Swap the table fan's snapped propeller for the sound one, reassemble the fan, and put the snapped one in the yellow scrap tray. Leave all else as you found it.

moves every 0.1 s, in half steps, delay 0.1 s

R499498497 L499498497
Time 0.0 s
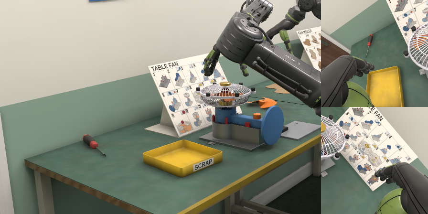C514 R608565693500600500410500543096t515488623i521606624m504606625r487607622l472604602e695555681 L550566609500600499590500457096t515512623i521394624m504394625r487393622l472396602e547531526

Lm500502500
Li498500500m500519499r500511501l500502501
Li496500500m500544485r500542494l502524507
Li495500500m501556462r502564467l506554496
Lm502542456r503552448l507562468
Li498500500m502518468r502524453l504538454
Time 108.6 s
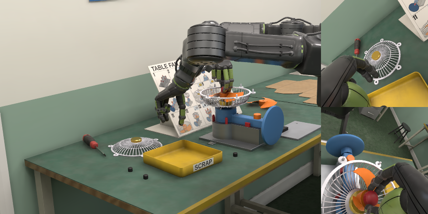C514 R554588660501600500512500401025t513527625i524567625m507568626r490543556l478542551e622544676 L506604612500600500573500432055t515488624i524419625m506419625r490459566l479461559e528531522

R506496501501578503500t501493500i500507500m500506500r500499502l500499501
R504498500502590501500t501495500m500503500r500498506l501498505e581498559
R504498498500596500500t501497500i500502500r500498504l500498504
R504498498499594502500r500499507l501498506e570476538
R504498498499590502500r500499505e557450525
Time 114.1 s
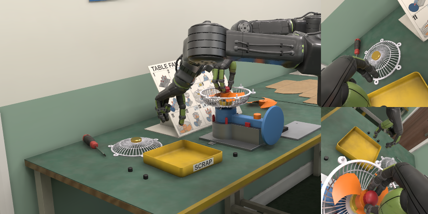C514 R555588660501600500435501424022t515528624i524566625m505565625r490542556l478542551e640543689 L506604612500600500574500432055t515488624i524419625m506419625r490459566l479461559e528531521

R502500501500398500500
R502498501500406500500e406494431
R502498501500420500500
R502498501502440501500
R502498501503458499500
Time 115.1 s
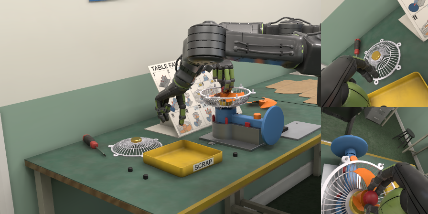C514 R554588660500600500527500404022t515528624i524566625m505565625r490542556l478542551e616543669 L506604612500600500573500432055t515488624i524419625m506419625r490459566l479461559e528531522

R503496499500514500500t500504499i500498499m500498499
R504494500500526500500t500499500i500501500m500501500
R504494500500542500500t500497500i500503500m499503500
R506496501500562500500t500495500i500505500m500505500e561502558
R506496501502578501500t501493500i499507500m500507500r500500503l500500503
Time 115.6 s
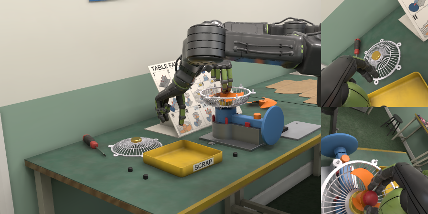C514 R554588660501600500493500400029t514525625i525569625m505569626r490542556l478542551e626544679 L506604612500600500574500432055t515488624i524419625m506419625r490459566l479461559e528531522

R506498501502590501500t501495500i499505500m501505500r500499504l500499503
R505498499499598502500t500498500i499502500m501502500r500498507l501498506e583488553
R504498498499594502500r500500504l500499504
R504498498501590503500r500500504l500500503e557454525
R504498498501582503500r500500502l500500502
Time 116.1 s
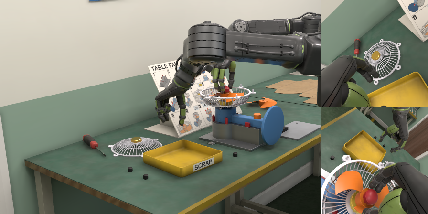C514 R555588660501600501420501440037t515520625i523573625m507573626r490541563l478540557e646538692 L506603612500600500574500432055t515488624i524419625m506419625r490459566l479461559e528531521

R503496499499576502500r500500502
R503498499499574502500r500500502
R503498499500572500500r500499501l500500501
R504498498500572500500r500499501e485496493
R504498498500574500500e477526495
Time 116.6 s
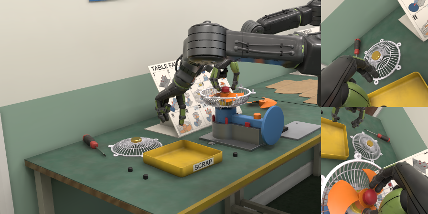C514 R555587659501600501400501506037t515521625i523573625m507573626r490540566l478540559e648528691 L506604612500600500574500432055t515488624i524419625m506419625r490459566l479461559e528531522

R503498499500586500500l501499501
R501498498500598500500
R499496497502600501500
R501496498502602501500
R503496499503602499500e421490441
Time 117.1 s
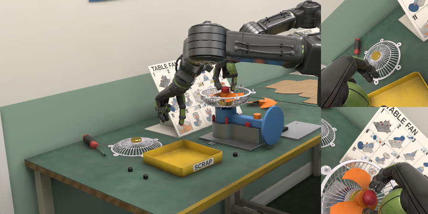C514 R555587659499600500441500581037t515521625i523573625m507573626r490540566l479539560e633528683 L506604612500600500574500432055t515488624i524419625m506419625r490459566l479461559e528531522

R503498499501602498500e425490435
R501498498501602498500
R502500497501600498500
R504498498500590500500
R503498499500578500500
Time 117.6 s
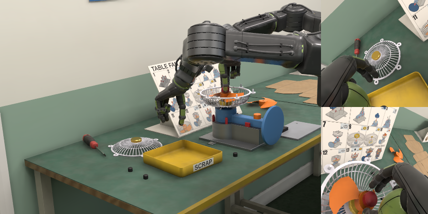C514 R554587659500600500529500596037t515521625i523573625m507573626r490540566l479539560e616531667 L506604612500600500574500432055t515488624i524419625m506419625r490459566l479461559e528531522

R504498500500562500500e468508457
R505498499500542500500e479492466
R503496499500522500500
hold
hold
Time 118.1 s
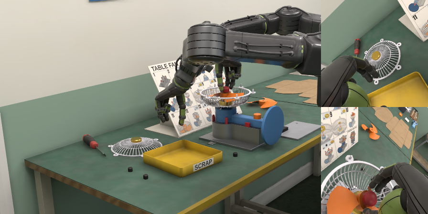C514 R554587659500600500560500580037t515521625i523573625m507573626r490540566l479539560e611531660 L506604612500600500573500432055t515488624i524419625m506419625r490459566l479461559e528531522

Rt500502500i500499500m500498500
R503500499t500506500i500495500m500494500
R503502499
R503502499500498500500t500505500i500495500m500494500
R504500500500496500500t500505500i500495500m500494500
Rt500505500i500495500m500499500
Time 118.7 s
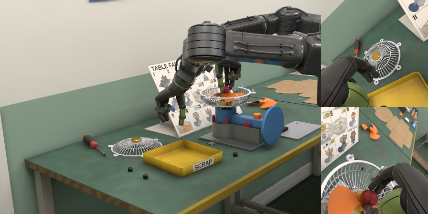C514 R554588659500600500559500581026t515526625i523568625m507567626r490540566l479539560e611532660 L506604612500600500573500432055t515488624i524419625m506419625r490459566l479461559e528531522

R503498499499494502500t500500499i500497500
R503498499500484500500t501507498i500498499m500496498l500500499
R503498499500472500500t501513496i499495498m499492497r500500497l500500497
R504498500500452500500
R504498500500432500500i499494499r500500497l501500497
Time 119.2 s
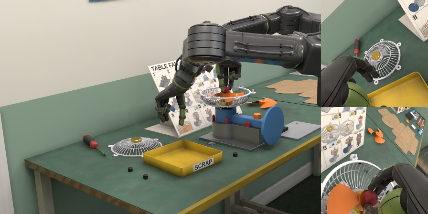C514 R554588659500600500544500590023t516528624i524566625m506566625r490540564l479539558e614530664 L506604612500600500573500432055t515488624i524419625m506419625r490459566l479461559e528531522

R504498500500414500500r500500497l501501497
R504498500497402501500r500500497
R506498501497398501500i499494498r500500497l500500498
R506500501500396500500t500514497i499493498m500493498r500500497l500500498
R504500500500394500500t499516495i499492497m500492497l500500498
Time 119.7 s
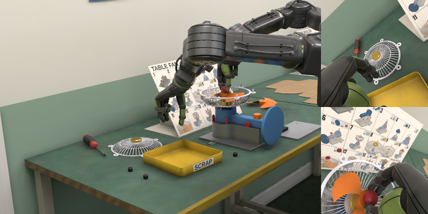C514 R555588659500600500460500592022t516528624i523566625m506565625r490540560l479540554e630527680 L506604612500600500573500432055t515488624i524419625m506419625r490459566l479461559e528531522

R504500500498394499500t499517495r500501498l500501498
R503500502498400499500
R503500502497404501500r500501499l500501499e561516535
R503500502497412501500
R503498502497422501500r499501499l500501499
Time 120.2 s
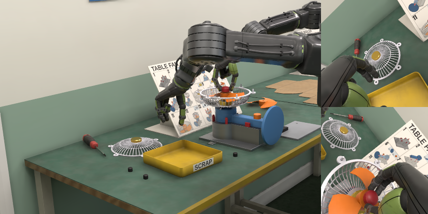C514 R555588659500600501402500519022t515529624i524566625m506565625r491541557l479541552e647531691 L506604612500600500574500432055t515488624i524419625m506419625r490459566l479461559e528531522

R503498502497426501500
R503500502498426499500
R502500501500424500500r500501499e485532498
R502500501500422500500
R502498501500416500500
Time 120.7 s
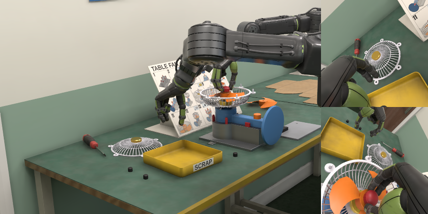C514 R555588660500600501413501450022t515529624i523566625m506565625r490542556l478542551e646539692 L506603612500600500574500432055t515488624i524419625m506419625r490459566l479461559e528531521

R502498501498410499500
R502498501500402500500e423520458
R502498501499398502500
R502498501500406500500
R502498501500418500500
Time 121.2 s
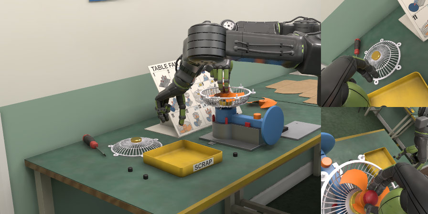C514 R554588660500600499483499401022t515529624i524566625m506565625r490542556l478542551e626545680 L506604612500600500574500432055t515488624i524419625m506419625r490459566l479461559e528531522

R503498499502436501500
R503498499503456499500
R503498502503476499500
hold
Rt500510497i499494499m501494498r500501499
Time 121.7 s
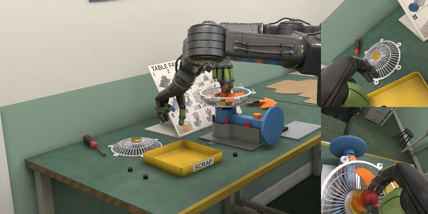C514 R554588660500600499527499404022t514529624i524566625m506566625r490542556l478542551e616543669 L506604612500600500573500432055t515488624i524419625m506419625r490459566l479461559e528531522

R504498500
hold
R504494500t501511497
R504488500
hold
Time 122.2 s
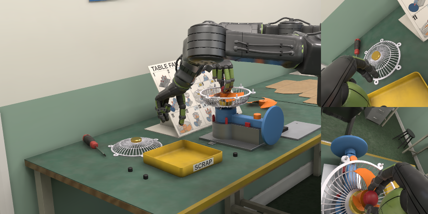C514 R554587660500600500527500404022t514528624i524566625m507566625r490543556l478542551e616543669 L506604612500600500573500432055t515488624i524419625m506419625r490459566l479461559e528531522

hold
hold
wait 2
R505498499
hold
hold
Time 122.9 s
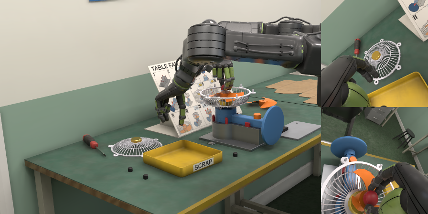C514 R554587660500600500527500404022t514528624i523565625m507566625r490543555l478542551e616543669 L506604612500600500574500432055t515488624i524419625m506419625r490459566l479461559e528531522

R506482501500502500500
R511466505500506500500t502512497e511478509
R533464515502520501500
R555472529502538501500
R577478542499554502500t502513497m499493498
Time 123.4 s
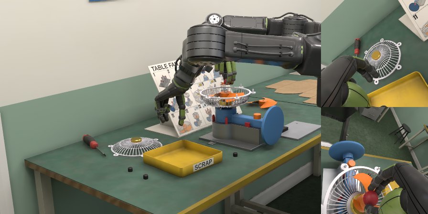C514 R560580663500600501511501401022t514528624i523565625m507566625r490543555l478542551e627540680 L506604612500600500574500432055t515488624i524419625m506419625r490459566l479461559e528531521

R592482549497564501500t503515496i499493498m499492497
R598492550497572501500t503517496i499492498m499491497e654506574
R595506548497576501500e654504554
R587526541500576500500
R579550539500578500500t501516495
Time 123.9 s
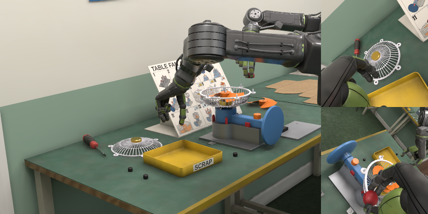C514 R585581677500600501446501416022t515528624i524566625m506565625r490543555l478542551e669542699 L506603612500600500574500432055t515488624i524419625m506419625r490459566l479461559e528530522

R567574532498578499500
R559594526498578499500
R551604524500578500500
R545604523502576501500e572516485
R541600525502576501500
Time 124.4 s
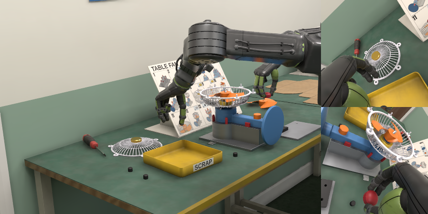C514 R600607685501600500403501474022t515529624i524566625m506565625r490543555l478542551e697548697 L506604613500600500573500432055t515488624i524419625m506419625r490459566l479461559e528531522

R536598529499576502500
R527592526499562502500
R516584517500538500500
R506564509503520499500
R502538504
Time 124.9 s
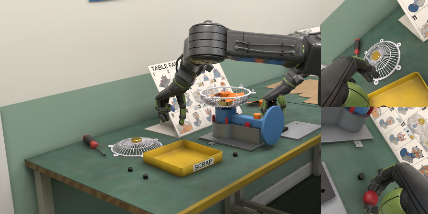C514 R606631691500600500402500521022t515529624i524566625m506565625r490543555l478542551e701556695 L506603613500600500574500432055t515488624i524419625m506419625r490459566l479461559e528531522

R502518501t500513497i499493498m501493498
Rt500511497i499494498m501494498
Rt500512497
Rt501514496i499493498m500493498
Rt501516495i499492498m499492497
Rt500508498i499496499m500496499
R501500498t500499500i499500500m501500500
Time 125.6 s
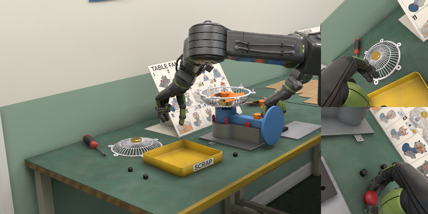C514 R606633691500600500402500521023t515527624i524566625m507566625r490543555l478542551e701557695 L506603612500600500574500432055t515488624i524419625m506419625r490459566l479461559e528531522

R501498498t500498500i500502500m500502500
Rt500496500i500505500m500505500
R503486499t500490500i500511500m500511500r500499502l500499501
R503466499i500509500m500512500r500498506l501497503
R501462498t500494500m500507500r500499504l501498505
R501474498i500501500m499501500r500497504
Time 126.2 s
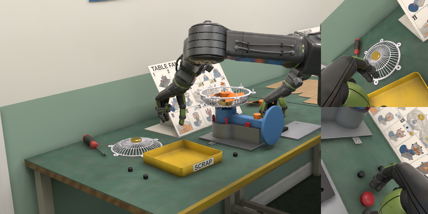C514 R606628691500600500402500521045t514517624i524576625m507578625r490541560l479539554e702555695 L506603612500600500573500432055t515488624i524419625m506419625r490459566l479461559e528531522

Rr500499505l500500502
R500496500t501500500l500501503
Rl500500503
Rr500500502
hold
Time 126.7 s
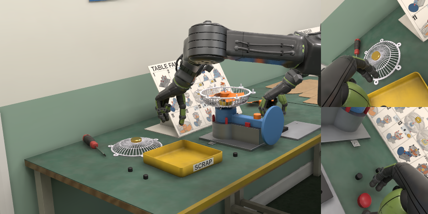C514 R606626691500600500402500521044t515517624i524576625m506577626r490540566l478539559e702555695 L506603612500600500574500432055t515488624i524419625m506419625r490459566l479461559e528531522

Rr500500501l500500501
hold
R499498497
hold
R499498497
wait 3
Rt500497501i500505502m500495498
Rt500488502i497514502m499480487
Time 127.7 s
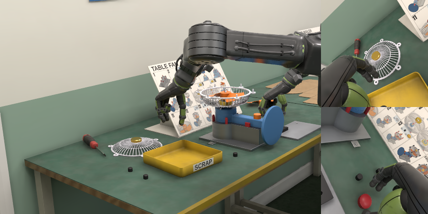C514 R606626691500600500402500521044t515517624i524576625m506577625r490540566l478539559e702555695 L506603612500600500574500432055t515488624i524419625m506419625r490459566l479461559e528531522

Rt500479500i495523500m499472471
Rt500476498i493523497m500474458
Rt500482497i494515496m501487464
Ri496507498m501495482
Rm501498493
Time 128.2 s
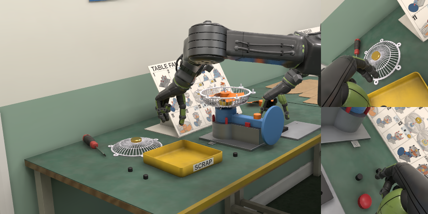C514 R606626691500600500402500521069t515490624i516604624m506544579r490540566l478539559e702555695 L506603612500600500574500432055t515488624i524419625m506419625r490459566l479461559e528531522

Rm500500496
hold
hold
hold
R499494497500502500500t500502501i500498501
R490476494500506500500t500517502i500482502
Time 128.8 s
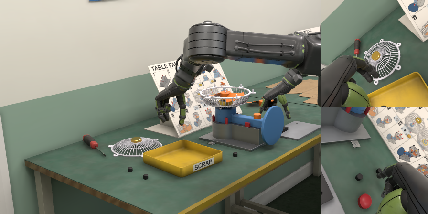C514 R606626691500600500402500522072t515488623i515606624m506544574r490540566l478539559e702555695 L506603612500600500574500432055t515488624i524419625m506419625r490459566l479461559e528531522

R477454488500508500500t500516502i500483502e479486508
R459426482500514500500t500512500i500487500
R446404477500522500500i500492500
R441396474500534500500i500496500
R437394473500544500500t500502498i500496500
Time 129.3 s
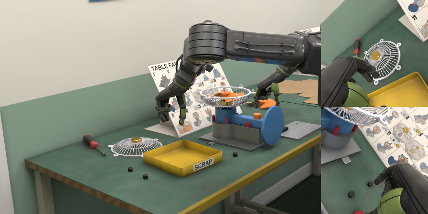C514 R596609687500600500407500536045t515505625i515586626m506544574r490540566l478539559e690551698 L506603613500600500574500432055t515488624i524419625m506419625r490459566l479461559e528531522

R434394474501552498500t500502500i500495500e388458511
R432396473501558498500t501520499i502479497m500500498r500500498l501500499e372450502
R428402468503562499500t500506500i500495500m500499500r499500500l501500500e361446486
R425418462500562500500t500501500i500506500m500500501
R426454453500560500500i499513501r500500501l500500501
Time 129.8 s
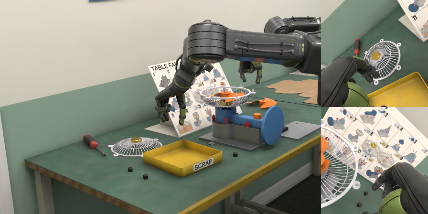C514 R576582679500600500438500578027t515515624i516573625m506543573r490540565l479539559e655538696 L506604612500600500574500432055t515488624i524419625m506419625r490459566l479461559e528531522

R427490446503556499500e367472442
R424522440501554498500e371460424
R425532438502554501500e381468414
R442528449502544501500e409482422
R462518466502528501500e443496444
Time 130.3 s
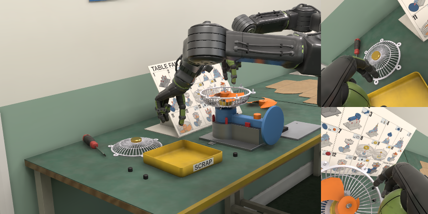C514 R555583663501600500485500599038t515510625i515583625m506544575r490540566l479539560e623530675 L506604612500600500574500432055t515488624i524419625m506419625r490459566l479461559e528531522

R484508483499514502500e471504471
R499500497499504502500
R503498502
hold
R501502498t500506500i500495500
